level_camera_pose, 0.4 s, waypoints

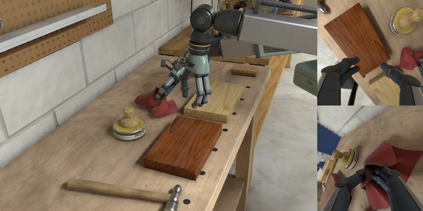R -32 567 1136, -67 55 -49, -5 63 77, 0, tips 0 -8 146, 12 3 147, -12 4 147. L 76 462 906, -13 99 2, -49 -8 87, 48, tips 0 33 146, 12 -32 147, -12 -32 147. Camera 615, -2 47 88, 100 5 0
R492642534433555451495563577000t500500500i500500500m500500500 L519615477487599502451492587048t500500500i500500500m500500500

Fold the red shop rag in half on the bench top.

R490641539433555451474544586000t500513494i500489494m500491496 L519615477487599503451492587048
